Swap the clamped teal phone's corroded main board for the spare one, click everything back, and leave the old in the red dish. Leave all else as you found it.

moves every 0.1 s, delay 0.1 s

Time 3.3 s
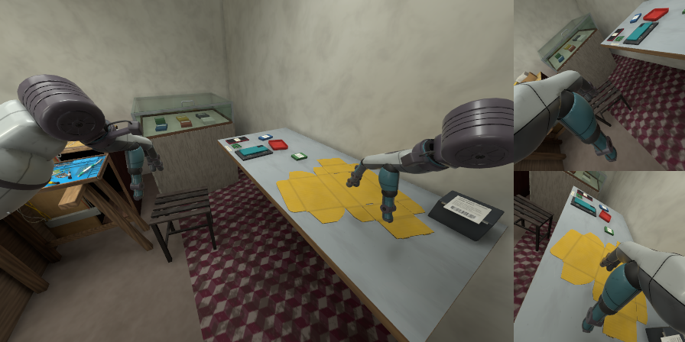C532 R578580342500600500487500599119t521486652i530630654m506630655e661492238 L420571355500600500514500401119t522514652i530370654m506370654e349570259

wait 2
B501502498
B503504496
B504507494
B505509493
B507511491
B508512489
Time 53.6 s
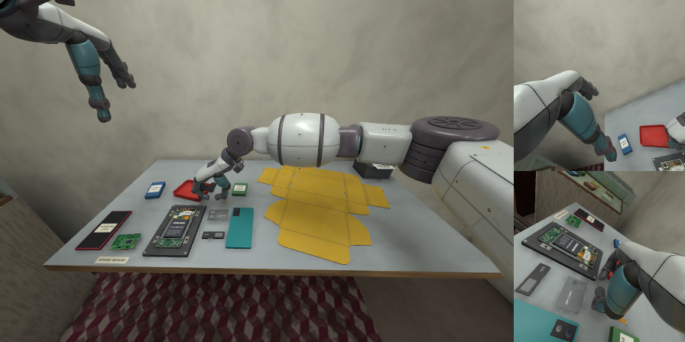C532 R459603366498600501400498508006t524539634i527577636m509554593e593537328 L419515355492594534513535407119t522514652i530370654m506370654e351548269

R462500463499497501500e474495507
R464500465499497501500e474495506
R468499470
R475500476500499500500
R487501486
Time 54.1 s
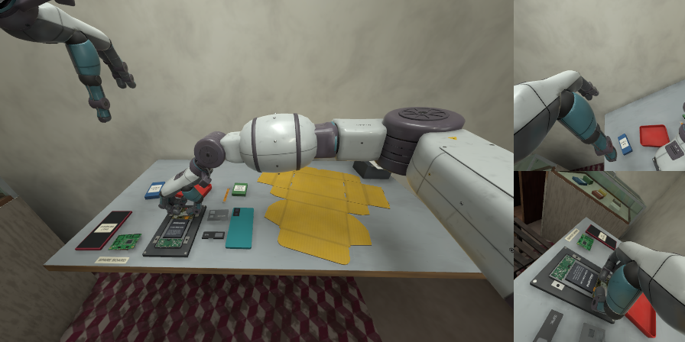C532 R440603348498600500400498503006t524539634i527577636m509554593e580533332 L419515355492594534513535407119t522514652i530370654m506370654e352548269

hold
R501500501
hold
Rt500499500i500501500
R499501498t500495499i499505499
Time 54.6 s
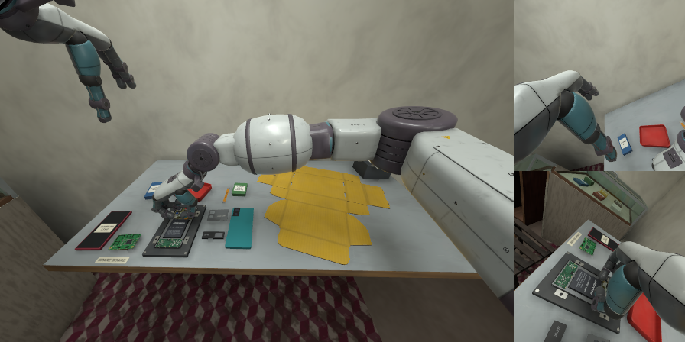C532 R438603346498600500400498503006t524539634i527577636m509554593e577533332 L419515355492594534513535407119t522514652i530370654m506370654e351548269

R499502496t500492500i499508499
R500502495t500489501i498510499
R500502496t500489502i499511500
R500502495t500491502i499509502
R500502495500499501500t500495501
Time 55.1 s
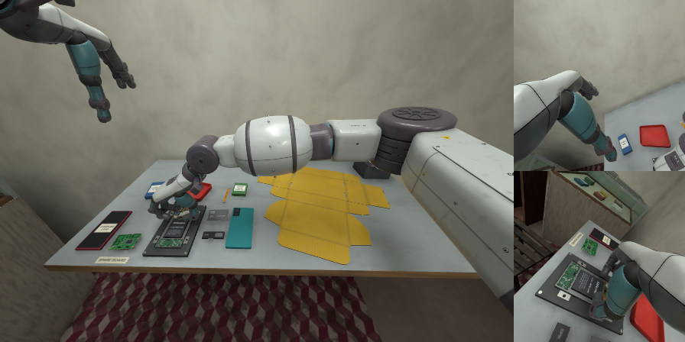C532 R438604344498600500400498503025t524527635i525590635m509554593e577533332 L419515355493594534513535407119t522514652i530370654m506370654e351548269

R500502495
R500502496
R500502496
R500503496e500497500
R500503496
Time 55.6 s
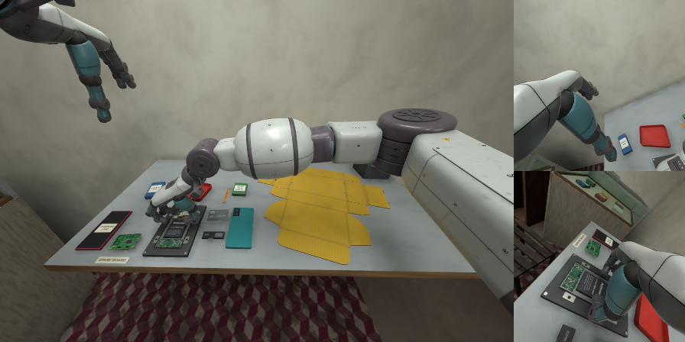C532 R438605342497600500400497502030t524523635i524593637m509554593e577534332 L419515355493594534513535407119t522514652i530370654m506370654e351548269

R500503496
R500504497500500501500
R500505498
R500506499
R500505499
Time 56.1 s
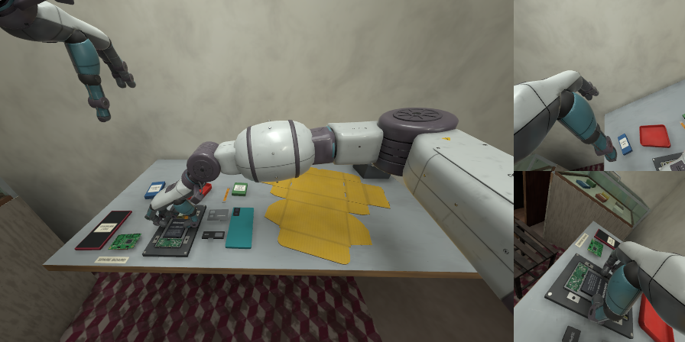C532 R438607340496600500400496502030t524523635i524593637m509554593e578534332 L419515355493594534513535407119t522514652i530370654m506370654e351548269

R500505500
R500504500
R500504500
Rt500499500
hold
hold
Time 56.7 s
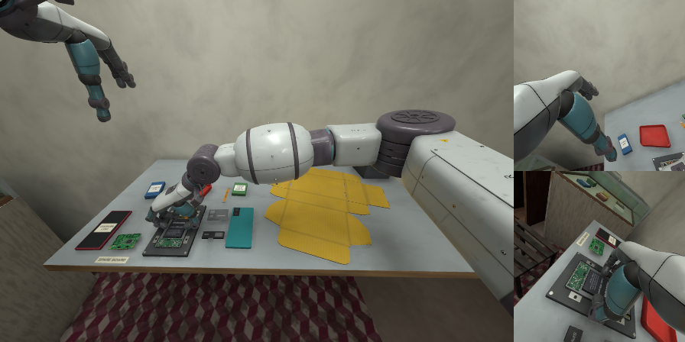C532 R438609340497600500400497502030t524523634i524593637m509554593e577535332 L419515355493594534513535407119t522514652i530370654m506370654e351548269

Ri500497498
Ri501493498
Ri500495498
Ri500496500
Rt500502500i500499500
Rt501506499i501495498m500500498
Rt501510498i502492497m500499496
